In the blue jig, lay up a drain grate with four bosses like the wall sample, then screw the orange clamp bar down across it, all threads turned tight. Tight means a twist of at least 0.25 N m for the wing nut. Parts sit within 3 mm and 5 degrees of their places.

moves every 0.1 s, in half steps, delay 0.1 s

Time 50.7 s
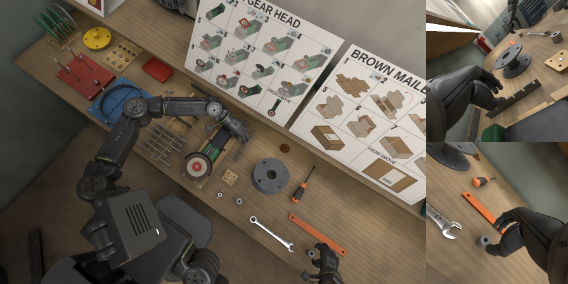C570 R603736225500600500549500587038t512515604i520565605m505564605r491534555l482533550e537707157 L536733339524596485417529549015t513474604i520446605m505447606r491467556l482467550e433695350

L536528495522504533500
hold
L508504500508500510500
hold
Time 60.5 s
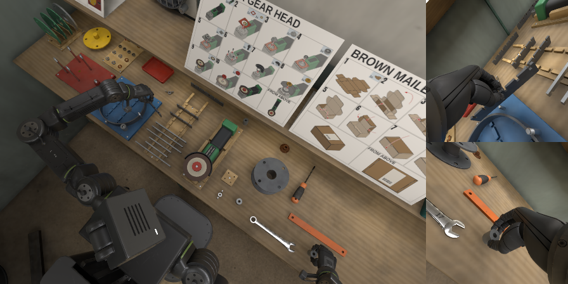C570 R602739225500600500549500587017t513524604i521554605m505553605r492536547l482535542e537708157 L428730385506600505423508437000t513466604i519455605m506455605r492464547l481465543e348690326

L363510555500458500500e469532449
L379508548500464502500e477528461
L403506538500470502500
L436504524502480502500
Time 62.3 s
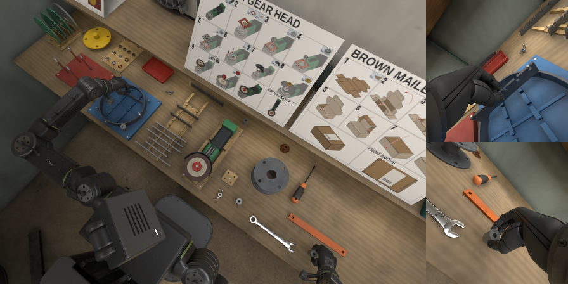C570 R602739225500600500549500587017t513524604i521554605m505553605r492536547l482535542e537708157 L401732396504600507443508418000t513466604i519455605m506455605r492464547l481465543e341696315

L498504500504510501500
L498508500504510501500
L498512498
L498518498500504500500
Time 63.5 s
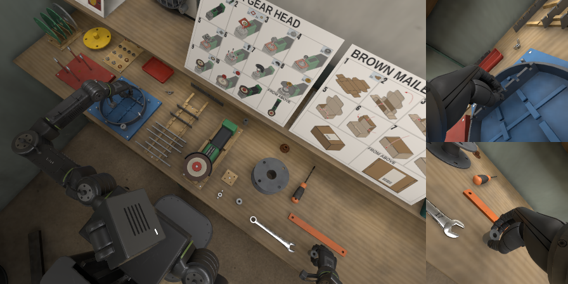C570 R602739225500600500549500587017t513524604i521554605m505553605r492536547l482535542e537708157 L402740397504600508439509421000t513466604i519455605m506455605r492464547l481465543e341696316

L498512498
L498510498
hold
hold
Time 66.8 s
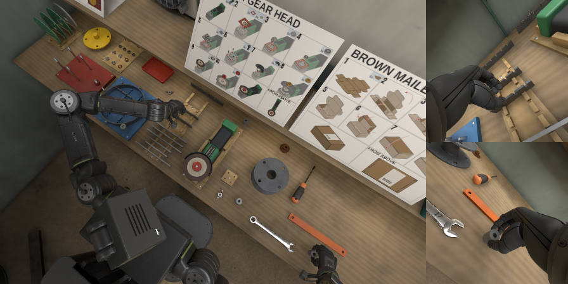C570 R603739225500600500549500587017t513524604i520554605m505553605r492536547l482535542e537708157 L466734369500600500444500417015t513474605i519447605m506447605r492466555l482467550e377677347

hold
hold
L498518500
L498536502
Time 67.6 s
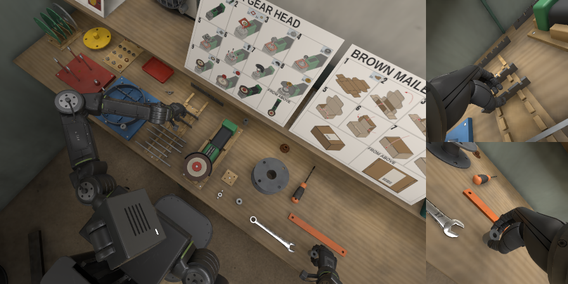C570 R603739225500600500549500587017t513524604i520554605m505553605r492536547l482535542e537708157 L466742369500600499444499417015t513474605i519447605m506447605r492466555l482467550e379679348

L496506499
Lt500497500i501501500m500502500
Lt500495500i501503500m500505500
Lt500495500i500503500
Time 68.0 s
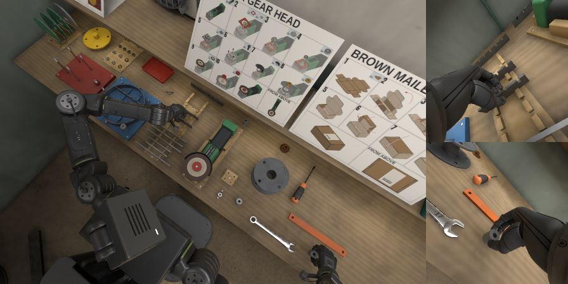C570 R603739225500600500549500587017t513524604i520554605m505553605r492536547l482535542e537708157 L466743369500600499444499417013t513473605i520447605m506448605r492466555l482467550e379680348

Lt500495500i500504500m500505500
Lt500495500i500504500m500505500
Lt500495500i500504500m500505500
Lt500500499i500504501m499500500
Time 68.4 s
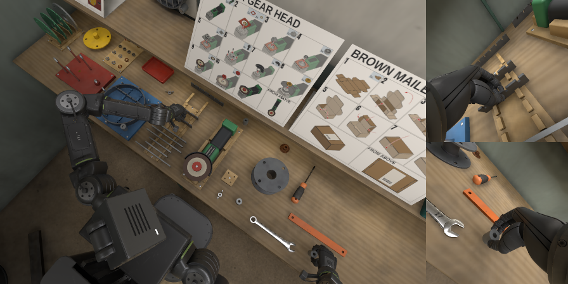C570 R603739225500600500549500587017t513524604i520554605m505553605r492536547l482535542e537708157 L466743369500600499444499417003t513468605i520452605m506453606r492466555l482467550e379680348

Lt500500499i500504500
Lt500498499i500505500m500502499
Lt502481494i498507497m500510496r500500499l500500499
Lt504466483i496513492m499516491r500500497l501500498
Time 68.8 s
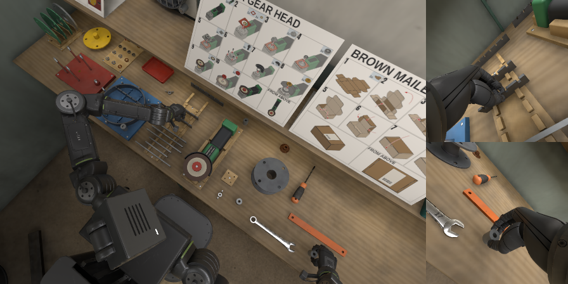C570 R603739225500600500549500587017t513524604i520554605m505553605r492536547l482535542e537708157 L466743369500600499444499417002t513469605i521455606m505454605r492466555l482467550e379680348

Lt506458473i495519488m498519487
Lt506461474m498520487l501500498
Lr500500498l500500498
Lr500500498
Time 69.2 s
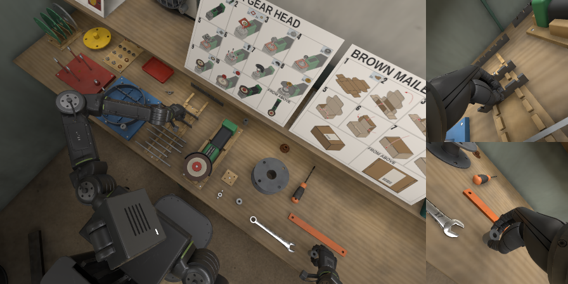C570 R603739225500600500549500587017t513524604i520554605m505553605r492536547l482535542e537708157 L466744369500600499444499417000t512466604i519455605m505455605r492466552l483467548e379680348

Lr500500498l500500498
hold
Lr500500498l501499498
hold
hold
Lr500499498l500500498
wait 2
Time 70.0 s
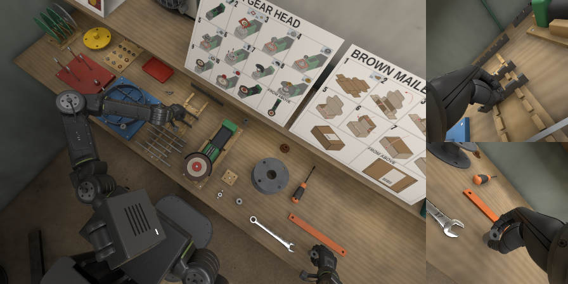C570 R603739225500600500549500587017t513524604i520554605m505553605r492536547l482535542e537708157 L466744369500600499444499417000t512466604i519455605m505455605r492466548l482466544e379680348

hold
L496478499t507462475r499499500l500499500
L490458500
L467446500
L439444500502500498500
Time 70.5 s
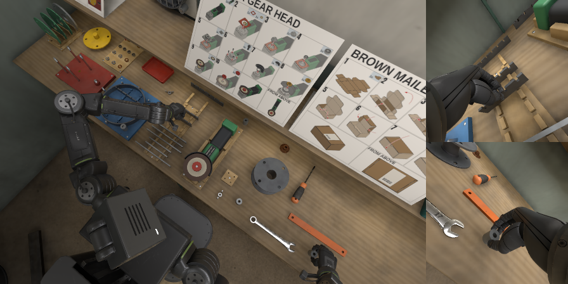C570 R603739225500600500549500587017t513524604i520554605m505553605r492536547l482535542e537708157 L465740369500600499444499417000t512466604i519454605m505455605r491465547l482465543e378680348

L404446502
L379444503502500498500
L365444502502500498500
L361446502502500498500
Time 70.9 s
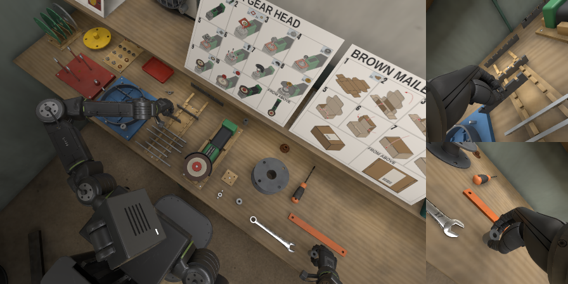C570 R603739225500600500549500587017t513524604i520554605m505553605r492536547l482535542e537708157 L451731370501600501444501417000t513466604i519454605m505455605r491464547l482465543e364681341

L357452503502500498500
L355462502502500498500e408576386
L351476504502500498500e423584383
L349490503502500498500t506462475m499521486
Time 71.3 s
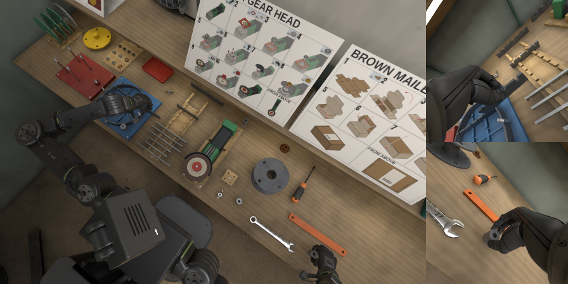C570 R603739225500600500549500587017t513524604i520554605m505553605r492536547l482535542e537708157 L429724370502600503444503417000t513466604i519454605m505455605r491464547l482465543e347690324

L349506501502500498500
L349518501e458560380
L351528502502500498500
L355534502
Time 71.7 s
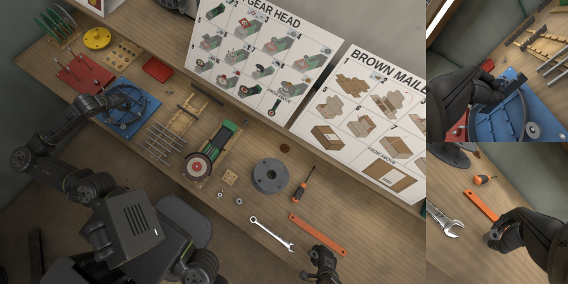C570 R602739225500600500549500587017t513524604i520554605m505553605r492536547l482535542e537708157 L405725371504600504443505418000t513466604i519454605m505455605r491464547l482465543e337703305

L375536502504498501500
L404536502
L441526501
L469514500
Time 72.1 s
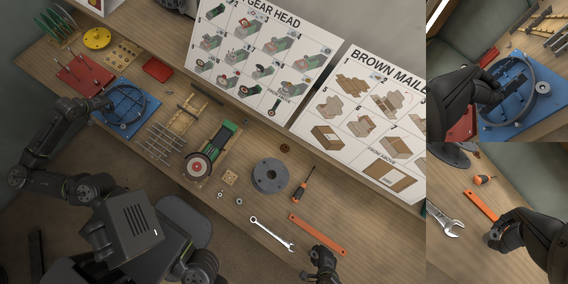C570 R602739225500600500549500587017t513524604i520554605m505553605r492536547l482535542e537708157 L387731371504600506444507418000t513466604i519454605m505455605r491464547l482465543e334708290

L488504500500500500500
Le502506500
hold
hold
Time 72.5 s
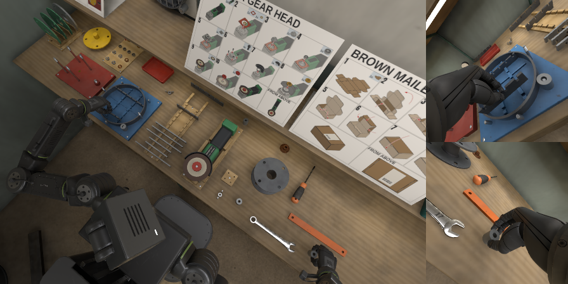C570 R602739225500600500549500587017t513524604i520554605m505553605r492536547l482535542e537708157 L384732371504600506444507417000t513466604i519454605m505455605r491464547l482465543e334709288

Lt505463476i496519490
L500500500500502502500
L500504500499506504500
L500508502499512506500
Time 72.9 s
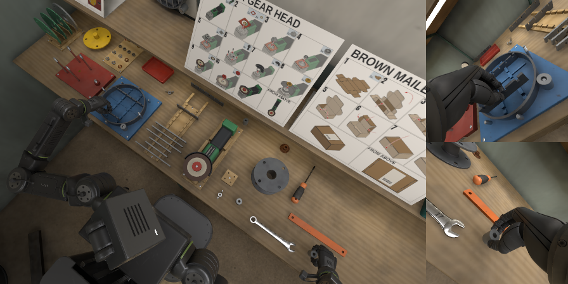C570 R602739225500600500549500587017t513524604i520554605m505553605r492536547l482535542e537708157 L384732371504600506444507418000t512466604i521455605m505455605r491464547l482465543e334710288

L500512502499512506500
L500514502
L500518500
Rt503520494i498489496 L500522500
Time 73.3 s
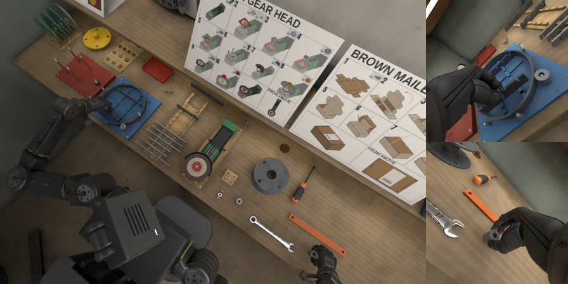C570 R602739225500600500549500587017t513524604i520554605m505553605r492536547l482535542e537708157 L384734372501600505439505421000t512466604i521455605m505455605r491464547l482465543e334709289

L498528498
L498530498e502510492
L495524495
L495516493
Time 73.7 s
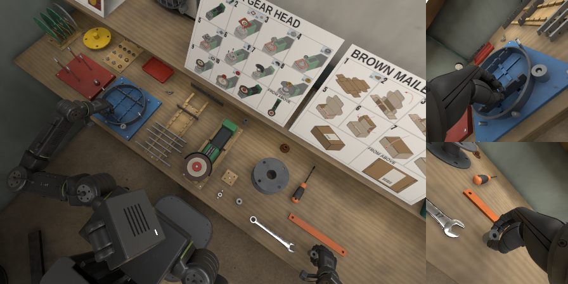C570 R602739225500600500549500587017t513523605i520554605m505552605r492536547l482535542e537708157 L384738372501600505439504421000t512466604i521455605m505455605r491464547l482465543e334709288

Rt502521492 L497510495
L498508498
L500512500
L500514500
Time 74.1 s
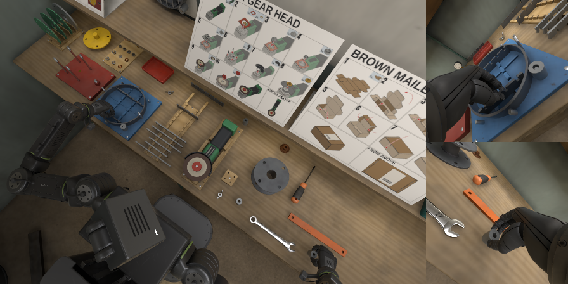C570 R602739225500600500549500587017t514524604i520554605m505552605r492536547l482535542e537708157 L384740371501600505439505421000t513466604i521455605m505455605r491464547l482465543e334711287

hold
L500506500
hold
Rt501520493
hold
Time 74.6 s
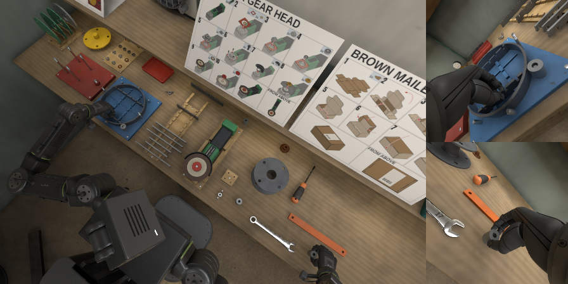C570 R602739225500600500549500587017t514524604i520554605m505552605r492536547l482535542e537708157 L384742371501600505439505421000t513466604i521455605m505455605r491464547l482465543e334711287

hold
Lt502479491i497510496m499511494
Lt500499500i500501500m500501500
Lt500501500i500499500m501499500
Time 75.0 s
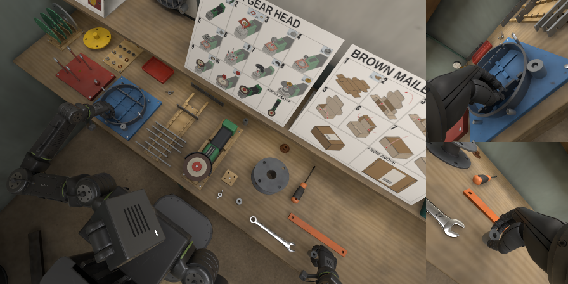C570 R602739225500600500549500587017t513524604i520554605m505552605r492536547l482535542e537708157 L384742371501600505439505421000t513466604i521454605m503455605r491464547l482465543e334711287

L498502500t500501500i500498500m503498500
Lt500501499i500498499m501498499
Lt500502499i500497499m500497499
Lt500507499i500493500m500493500r500500501l500501501
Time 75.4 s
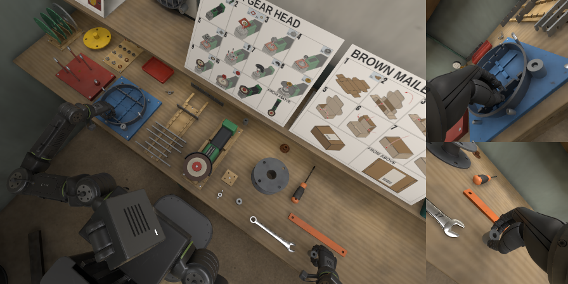C570 R602739225500600500549500587017t513524604i520554605m505552605r492536547l482535542e537708157 L384742371501600505439505421004t513469605i521452605m505453605r491464547l482465543e334711287

Lt500506500i499495501m500495501r500501505l500501504
Lt500504500m501497500l500501504
Li499500500r500501503
Lr500500502
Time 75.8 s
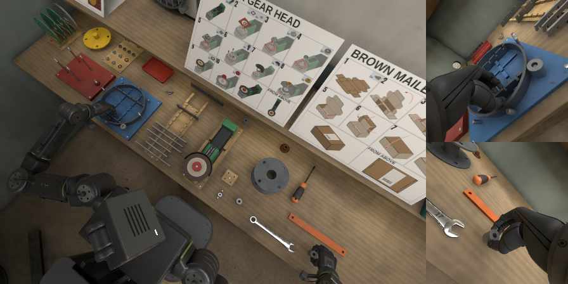C570 R602739225500600500549500587017t513524604i520554605m505552605r492536547l482535542e537708157 L384742371501600505439505421015t513474604i520446606m505447605r491465551l482467546e334711286

L498498500l500500501
Lr500500502l500500501
L498496500t500501501l500500501
Lr500500502l501500501
Ll501500501
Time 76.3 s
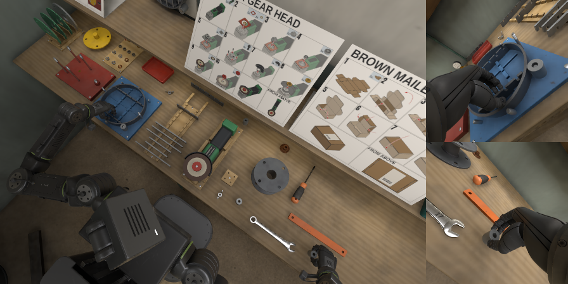C570 R602739225500600500549500587017t513524604i520554605m505552605r492536547l482535542e537708157 L384741371501600505439505421015t513475604i520447605m505447605r491466554l481467548e334711286

L500486498
L500468498l500500501
L512456500
L534452505r500501500e502490531
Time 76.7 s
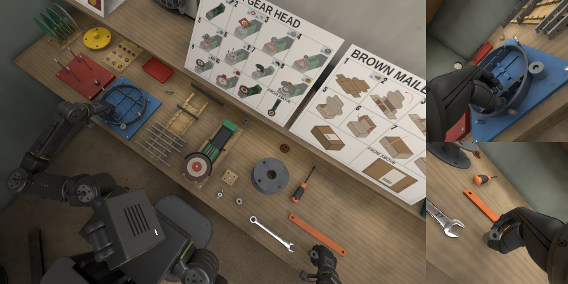C570 R602739225500600500549500587017t513524604i520554605m505552605r492536547l482535542e537708157 L384739371501600505439505421016t513475605i520447605m505447605r491466555l482467550e334710287

Rt500520493 L566458507498498500500e504482552
L598462511e508472573
L620466513e515458592
L632468513498498500500e524450607
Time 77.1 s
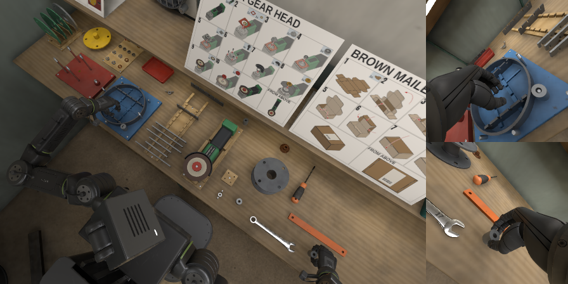C570 R602739225500600500549500587017t512524604i520554605m505552605r492536547l482535542e537708157 L394732372501600504439504421016t513475605i520447605m505447605r492467555l482467550e335707294

L636472512e533444612
L639480511498498500500
L639490511498498500500
L640500511498496500500
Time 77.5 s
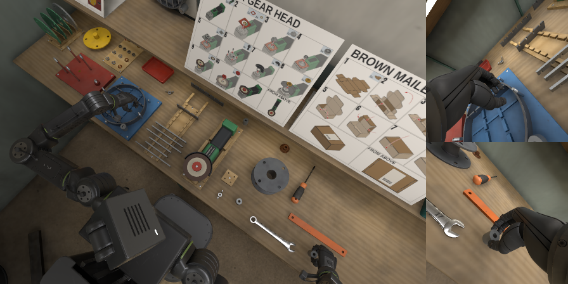C570 R602739225500600500549500587017t512524604i520554605m505553605r492536547l482535542e537708157 L416728374500600503440502420016t513475605i520447605m505447605r492467555l482467550e339699311

L640508511
L640516513
L638520513498498500500
L638520513e616440594
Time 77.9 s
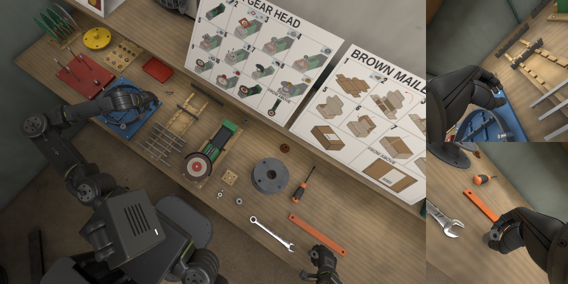C570 R603739225500600500549500587017t512524604i520554605m505553605r492536547l482535542e537708157 L438729377500600502442501419016t513475605i520447605m505447605r492467555l482467550e351687330

L638520513498498500500
L636520512
Rt503520493 L626518510500498498500
L608514509500498498500
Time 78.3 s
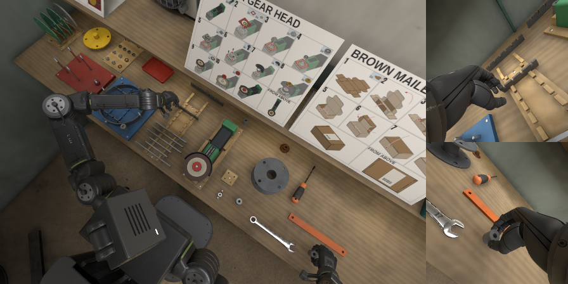C570 R603739225500600500549500587017t512524604i520554605m505553605r492536547l482535542e537708157 L460733379499600500442499418016t513475605i520447605m505447605r492467555l482467550e370679344

L578510507
L544506504
L518502501
hold
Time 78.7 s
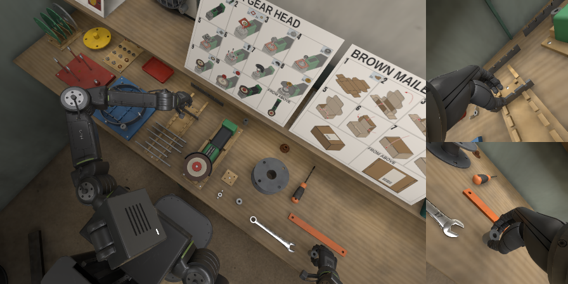C570 R603739225500600500549500587017t513523604i520554605m505552605r492536547l482535542e537708157 L473734380499600500443500418016t513475605i520447605m505447605r492467555l482467550e385677350

hold
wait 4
L496500501
hold
hold
